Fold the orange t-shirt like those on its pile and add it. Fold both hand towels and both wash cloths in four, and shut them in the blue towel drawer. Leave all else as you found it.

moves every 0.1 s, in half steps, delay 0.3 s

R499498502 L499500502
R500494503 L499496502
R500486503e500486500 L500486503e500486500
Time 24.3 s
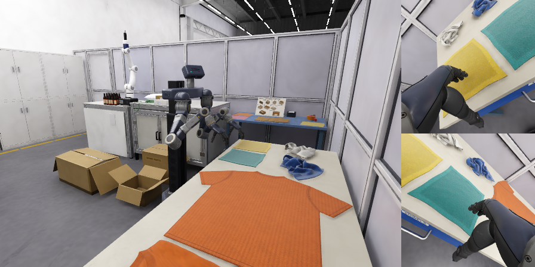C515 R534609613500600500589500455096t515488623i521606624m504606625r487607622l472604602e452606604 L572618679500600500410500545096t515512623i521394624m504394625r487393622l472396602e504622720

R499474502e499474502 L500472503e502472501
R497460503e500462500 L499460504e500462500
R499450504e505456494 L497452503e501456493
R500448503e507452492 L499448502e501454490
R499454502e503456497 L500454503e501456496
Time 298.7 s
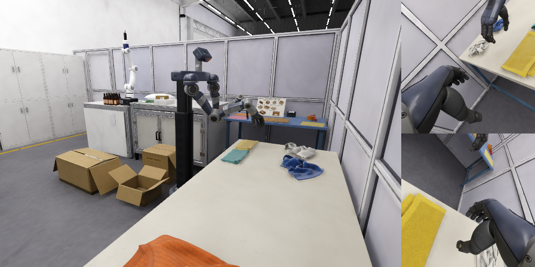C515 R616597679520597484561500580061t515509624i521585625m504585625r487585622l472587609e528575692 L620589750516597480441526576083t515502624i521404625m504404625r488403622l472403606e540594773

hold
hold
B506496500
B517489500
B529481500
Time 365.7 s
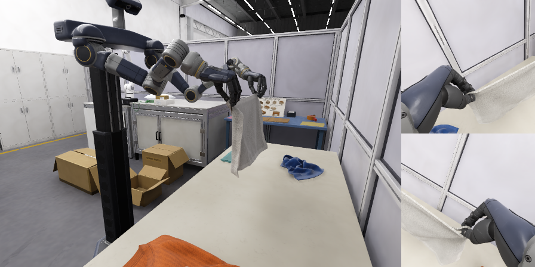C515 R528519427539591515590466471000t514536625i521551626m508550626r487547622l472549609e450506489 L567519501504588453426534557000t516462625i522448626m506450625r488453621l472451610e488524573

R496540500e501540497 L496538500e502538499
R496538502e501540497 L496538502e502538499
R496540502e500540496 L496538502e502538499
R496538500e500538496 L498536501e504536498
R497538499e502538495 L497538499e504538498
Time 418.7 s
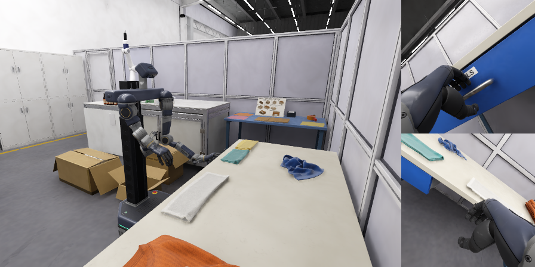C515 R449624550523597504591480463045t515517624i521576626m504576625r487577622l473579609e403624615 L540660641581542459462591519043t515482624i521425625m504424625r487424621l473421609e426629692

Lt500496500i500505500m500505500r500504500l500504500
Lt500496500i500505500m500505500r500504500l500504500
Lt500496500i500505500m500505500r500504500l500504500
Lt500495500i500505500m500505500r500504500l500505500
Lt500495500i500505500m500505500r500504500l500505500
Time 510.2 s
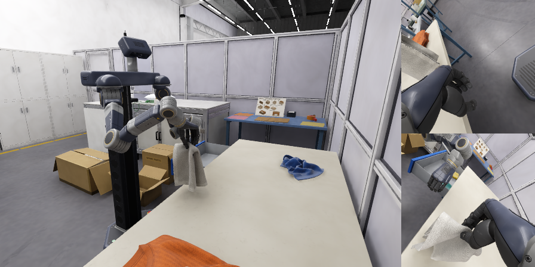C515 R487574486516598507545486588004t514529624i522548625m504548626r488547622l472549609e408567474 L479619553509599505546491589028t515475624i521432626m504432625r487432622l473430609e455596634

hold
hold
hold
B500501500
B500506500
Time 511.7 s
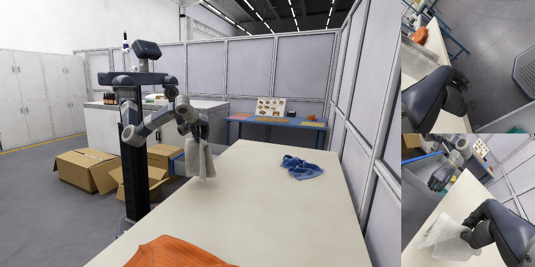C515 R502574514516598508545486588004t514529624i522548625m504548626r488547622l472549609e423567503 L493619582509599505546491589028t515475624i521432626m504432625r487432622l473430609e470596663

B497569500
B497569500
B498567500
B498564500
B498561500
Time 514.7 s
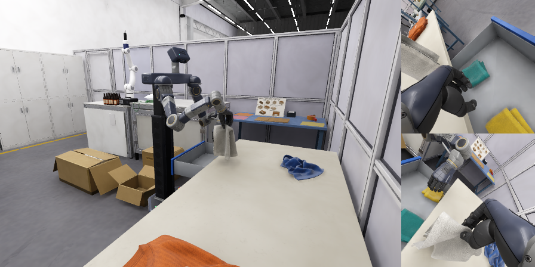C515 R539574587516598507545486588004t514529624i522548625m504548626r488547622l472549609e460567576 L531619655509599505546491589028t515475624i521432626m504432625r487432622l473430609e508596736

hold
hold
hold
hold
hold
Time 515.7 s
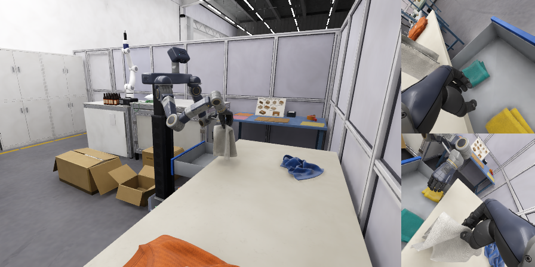C515 R539574587516598507545486588004t514529624i522548625m504548626r488547622l472549609e460567576 L531619655509599505546491589028t515475624i521432626m504432625r487432622l473430609e508596736

R442498477489502509500e463496482 L525486529495494503500
R431500474487502510500e447486470 L528482535495492503500
R431500479487500510500e440478467 L528482535494492501500
R432500481488500511500e440472467 L530484534495492503500
R436500483488502511500e440468470 L535484533495492503500
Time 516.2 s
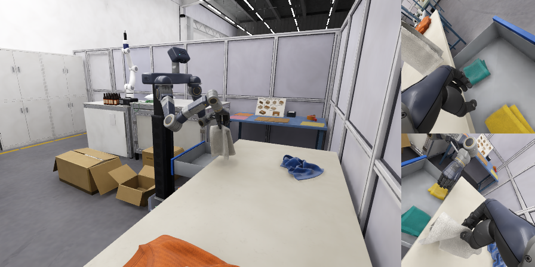C515 R529574583511599501546494588004t514529624i522548625m504548626r488547622l472549609e453566572 L535617660507600503542494591028t515475624i521432626m504432625r487432622l473430609e506596737

R438504487488502511500t505539482e439466472 L535484533495492503500
R437504489488500511500e439462477 L533482534495492503500
R438504491488500511500e438458479 L532482533495492503500
R440504495488500511500e444464485 L534482532495492503500
R442504498488502511500e449466490 L535484531497492502500
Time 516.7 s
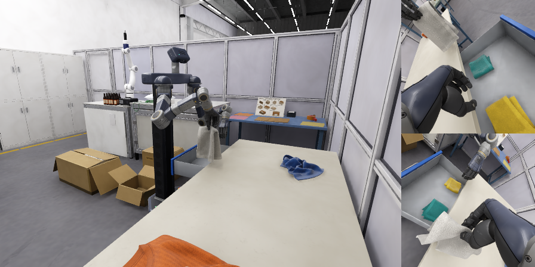C515 R512575578501599489547509588004t514529624i522548625m504548626r488547622l472549609e435558564 L544612668505600498535501594028t515475624i521432626m504432625r487432622l473430609e506595740

R444506502488502511500e453470494 L536484532497492502500
R444508506488500511500e456482499 L536482532495492503500
R446506510487500510500e459480500 L535482531495492503500
R448506513487502510500e459470500 L535482531494492501500
R448508518488502511500e464474502 L535482531494492501500
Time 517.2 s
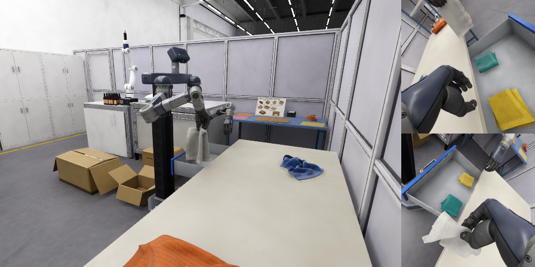C515 R495577577491597478546524586004t514529624i522547625m504547626r488547622l472549609e421550562 L554607676502600493528506596028t515475624i521432626m504432625r487432622l473430609e509593743

R448512522483500511500e472486504 L539482533494490501500
R448516526479500512500e471474502 L544480533492486502500
R444520531477500513500e466460501 L547478536492482502500
R441526533477500513500e470470503 L550478536491482500500
R442532532477500513500e481484504 L548478533491482500500
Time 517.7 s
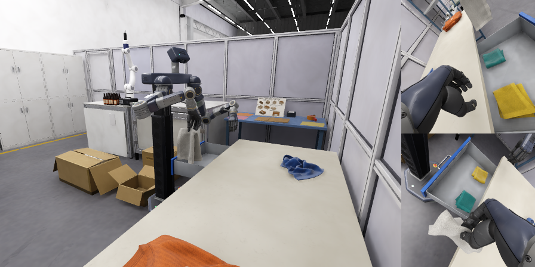C515 R481580581481591464543541580003t514529624i522547625m504547625r488547622l472549609e410543563 L565602684501599487518512598028t515475624i521432626m504432625r487432622l473430609e513590747

R449534528477500513500 L542478530491482500500
R460538522477500513500 L531486522491484500500
R471542518477500513500 L519492514491484500500
R483548514480500509500 L508496507
R491554512482500505500
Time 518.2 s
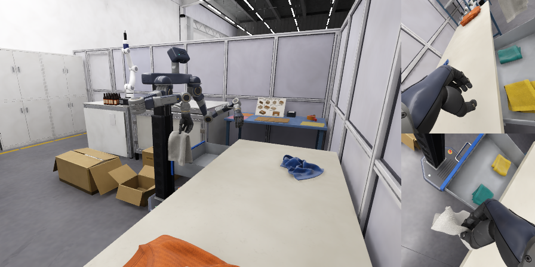C515 R466589588471578445537562569003t514529624i522547625m504547625r488547622l472549609e406539564 L577597692503598479502521598028t515475624i521432626m504432625r487432622l473430609e516588750

R493560513484498504500
R496566514487498505500
R499568514487500505500
R501566518484500504500
R504558519486498503500
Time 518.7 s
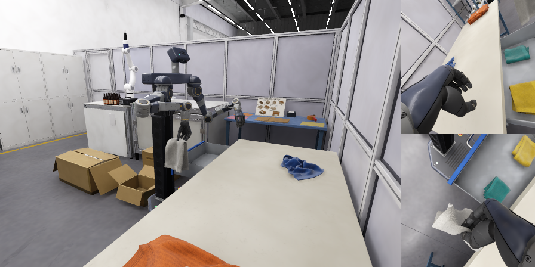C515 R464605590466566433532575558002t514529624i521546624m504547625r488547622l472549609e416544562 L579597693504597477498523597028t515475624i521432626m504432625r487432622l473430609e515589750

R506548519488498502500
R512540525489500501500
R518534536494500501500
R522530547494500501500
R526528554493500499500
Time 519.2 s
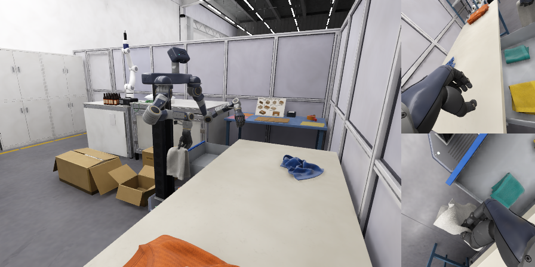C515 R465619595464556425528583548002t514529624i521546624m504547625r488547622l472549609e430555563 L578597693504597477498523597028t515475624i521432626m504432625r487432622l473430609e515589750

R530528559493500499500
R530526559494500501500
R527526556496500500500
R525528553495500498500 L498498501
R524528551
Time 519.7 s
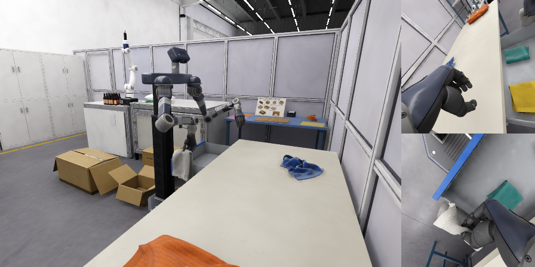C515 R473627610464551422528586543002t514529624i521546624m504546625r488547622l472549609e448569573 L579597693504597477498523597028t515475624i521432626m504432625r487432622l473430609e515589750

R524526551497500499500
R524526551497500499500
R525526550497500499500
R524526548497500499500
R522528547497500499500
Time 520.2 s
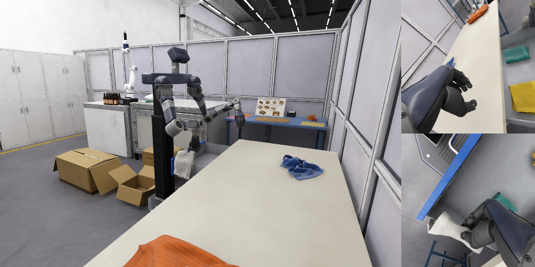C515 R480635624464548420528587540002t514529624i521546624m504546625r488547622l472549609e459579586 L579597693504597477498523597028t515475624i521432626m504432625r487432622l473430609e516589750

R521534546
R521538541
R520540539499500498500
R519542538
R519542538501500497500
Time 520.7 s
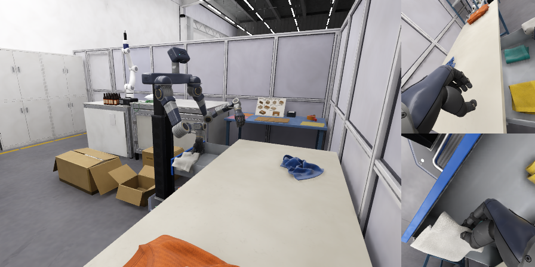C515 R487644636463546419528588538002t514529624i521546624m504546625r488547622l472549609e467584599 L579597693504597477498523597028t515475624i521432626m504432625r487432622l473430609e516589750

R520540539
R520536544501500497500e532496549
R521532546
R524528546
R523524545
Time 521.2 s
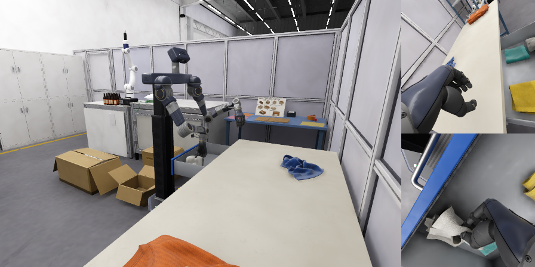C515 R493655648463546419529588537002t514529624i521546624m504546625r488547622l472549609e474585612 L579597693504597477498523597028t515475624i521432626m504432625r487432622l473430609e516588750

R514514529
hold
hold
hold
hold
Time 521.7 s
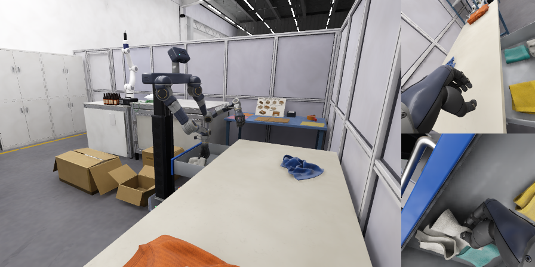C515 R498660657464546419529588537002t514529624i521546624m504546625r488547622l472549609e479584623 L579597693504597477498523597028t515475624i521432626m504432625r487432622l473430609e515588750

hold
R499498498 L497498499
R498498497 L495498496
hold
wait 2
R493472488
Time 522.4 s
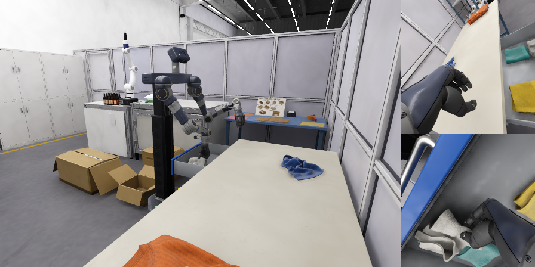C515 R498660656464547419530588538002t514529624i521546624m504546625r488547622l472549609e479584622 L578597693504597477498523597028t515475624i521432626m504432625r487432622l473430609e515589750

R487446477502498499500
R483438470505500497500
R483440469504500500500e484496447
R482442467504500500500e487492452
R482444467
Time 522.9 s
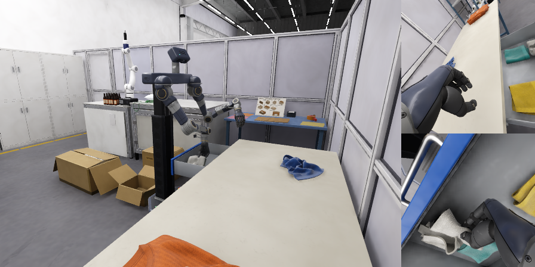C515 R496653653465548420530587539002t514529624i521546624m504546625r488547622l472549609e476584614 L578597693504597477498523597028t515475624i521432626m504432625r487432622l473430609e515589750

R482446464502500499500
R481448462504500500500
R479452462504500500500
R477454458504500500500e486480450
R476456454e500460438
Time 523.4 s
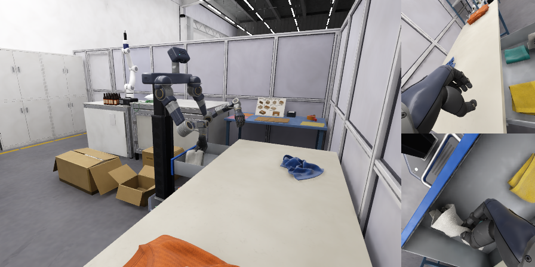C515 R492638644466553422531585543002t514530624i521546624m504547625r488547622l472549609e470583601 L578597693504597477498523597028t515475624i521432626m504432625r487432622l473430609e515589750

R476456454504500500500e504446434
R476456454504500500500e502438435
R474456453504500500500e501432436
R476456456504500500500e500426438
R477452458504500500500e498422444
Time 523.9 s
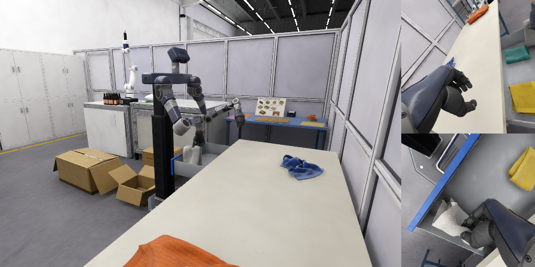C515 R486625632467557425532582548002t514530624i521546624m504547625r488547622l472549609e468572584 L578597693504597477498523597028t515475624i521432626m504432625r487432622l473430609e515589750

R478450460504500500500e494416448
R478452464504500500500e482430455
R486470478e484462475
R494490494
hold
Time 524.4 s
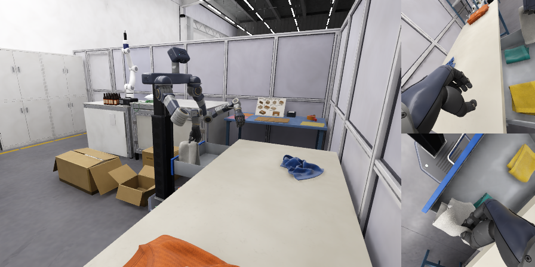C515 R480613620468560427532579552002t514530624i521546624m504547626r488547622l472549609e466551569 L578597693504597477498523597028t515475624i521432626m504432625r487432622l473430609e515588750

hold
hold
hold
hold
hold
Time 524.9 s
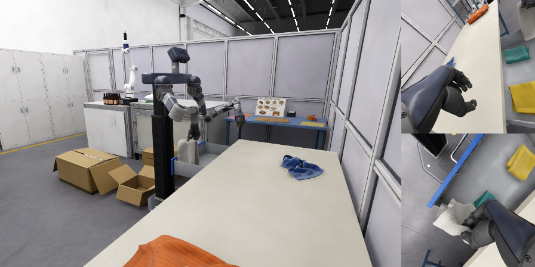C515 R479610619467561428532579552002t514530624i521546624m504547626r488547622l472549609e465550569 L578597693504597477498523597028t515475624i521432626m504432625r487432622l473430609e515588750

hold
hold
hold
hold
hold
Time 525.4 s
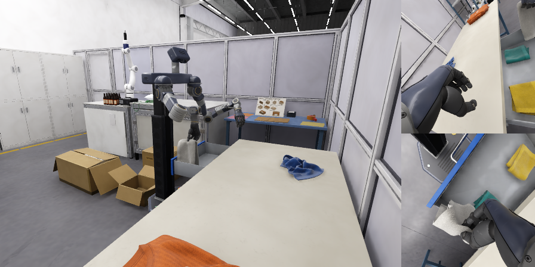C515 R479610619467561428532579552002t514530624i521546624m504547626r488547622l472549609e465550569 L578597693504597477498523597028t515475624i521432626m504432625r487432622l473430609e515588750

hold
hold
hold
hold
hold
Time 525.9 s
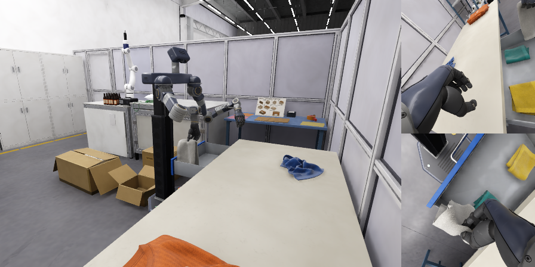C515 R479610619467561428532579552002t514530624i521546624m504547626r488547622l472549609e465550569 L578597693504597477498523597028t515475624i521432626m504432625r487432622l473430609e515588750

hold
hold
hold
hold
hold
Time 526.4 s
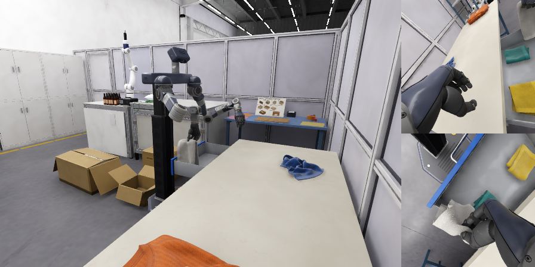C515 R479610619467561428532579552002t514530624i521546624m504547626r488547622l472549609e465550569 L578597693504597477498523597028t515475624i521432626m504432625r487432622l473430609e515588750

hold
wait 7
R504516516498500501500
R511532528497500502500
R514538533495500503500
R515536535
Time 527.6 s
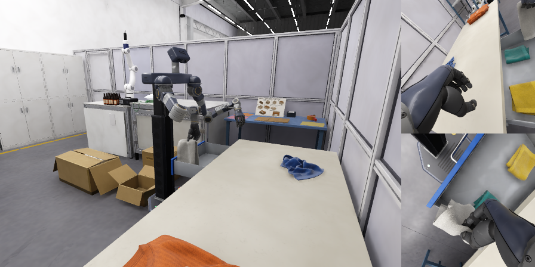C515 R479611619467561428532579552002t514530624i521546624m504547626r488547622l472549609e467551570 L578597693504597477498523597028t515475624i521432626m504432625r487432622l473430609e515588750

R516534537496500500500
R516532537496502500500
R516530537496502500500
R516530537496500500500
R516532537496500500500
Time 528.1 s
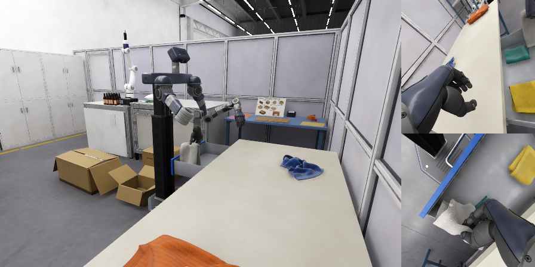C515 R484621628466557425530582548002t514530624i521546624m504547625r488547622l472549609e477559581 L578597693504597477498523597028t515475624i521432626m504432625r487432622l473430609e515588750

R516532537496500500500
R517534534
R516536532497500499500e523512542
R515536531496500500500
R514536533
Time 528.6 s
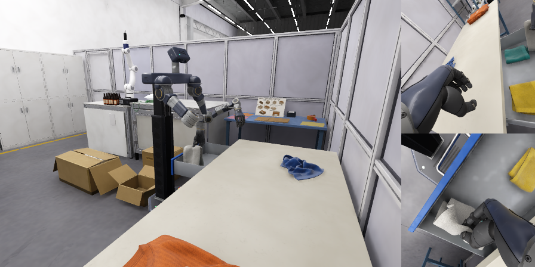C515 R489629639465553423529585545002t514530624i521546624m504547625r488547622l472549609e484565593 L578597693504597477498523597028t515475624i521432626m504432625r487432622l473430609e515588750

R513536532497500499500
R514536529
R515538531497500499500
R515538531497500499500
R512540530497500499500
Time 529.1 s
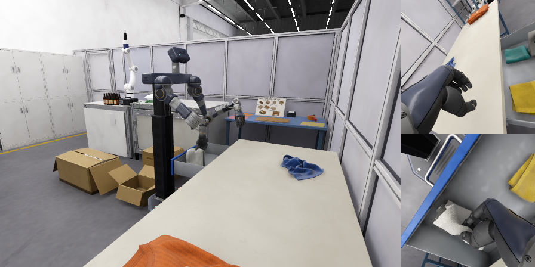C515 R493640647464550421529586542002t514530624i521546624m504547625r488547622l472549609e489569605 L578597693504597477498523597028t515475624i521432626m504432625r487432622l473430609e515589750

R511540528497500499500
R511540528497500499500
R510540526497500499500
R512540525
R511538524499500498500
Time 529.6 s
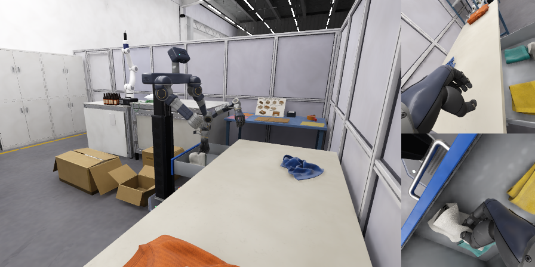C515 R498650656464548420529587539002t514530624i521546624m504547625r488547622l472549609e490573619 L578597693504597477498523597028t515475624i521432626m504432625r487432622l473430609e515589750

R506524515499500498500
R500508504
hold
hold
hold
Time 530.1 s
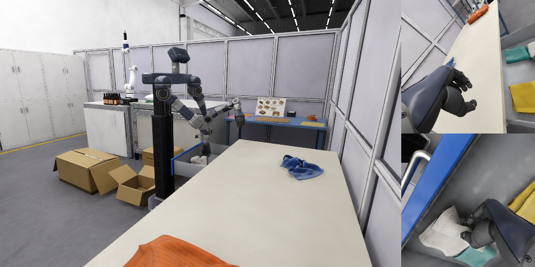C515 R500659661464546419529588537002t514530624i521546624m504547625r488547622l472549609e490575629 L578597693504597477498523597028t515475624i521432626m504432625r487432622l473430609e515589750

hold
hold
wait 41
R505482513503500498500e512488500
R512466525507500496500e517480502
R512470530507500496500
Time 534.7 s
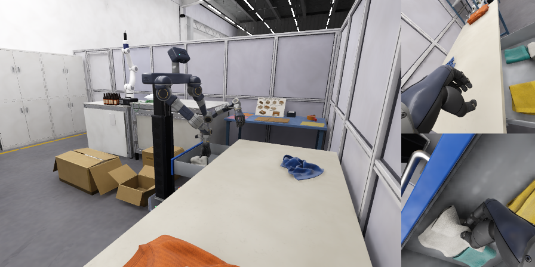C515 R500659661464547419529588538001t514530624i521546624m504547626r488547622l472549609e490575628 L578597693504597477498523597028t515475624i521432626m504432625r487432622l473430609e515589750

R513484532505500497500
R514498533
R514510533498500501500
R515522535
R516528532497500499500
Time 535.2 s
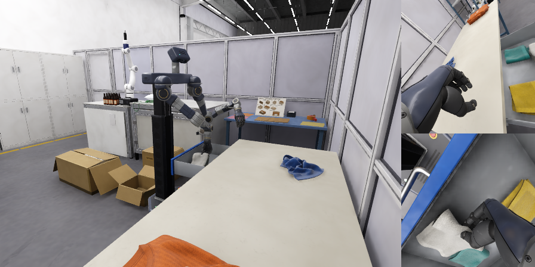C515 R505654670466551421531585542001t514530624i521546624m504547626r488547622l472549609e493571632 L578597693504597477498523597028t515475624i521432626m504432625r487432622l473430609e515589750

R508520518497500499500
hold
hold
hold
hold
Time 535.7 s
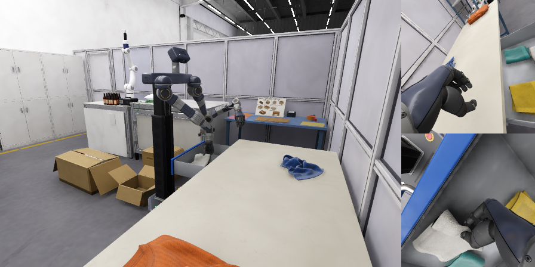C515 R508659676465549420531586540001t514530624i521546624m504547626r488547622l472549609e491572645 L578597693504597477498523597028t515475624i521432626m504432625r487432622l473430609e515589750

hold
R498498501t505534485i497484492m501492494r500502500l500502500
R498498501502500499500t503519493i499499498m500504498r499508501l499507501
Rt501501499i500515502m500514500r499520502l499518501
R500498500502500499500t501493501i500516500m499516500r500515500l500520500
R498498501502500499500t501491501i499518499m500515499r501509499
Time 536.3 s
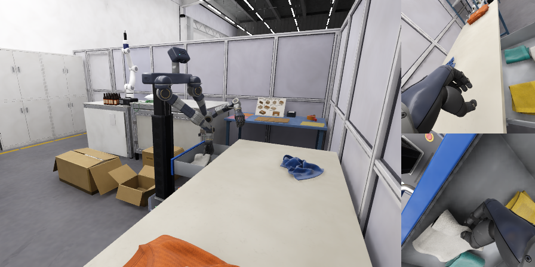C515 R508659676465550421531586541003t514531624i522548625m505550626r487550622l472551610e491572645 L578597693504597477498523597028t515475624i521432626m504432625r487432622l473430609e515589749

R498498501503500498500t501491501i499514499m500511499r501506499l501506499
R498498501t500497500i499506500m500505500l501502499
R500498500502500499500t499500500r500504500
R499498503502500499500t500501500i500498500m500499500
Rt500501500m500499500
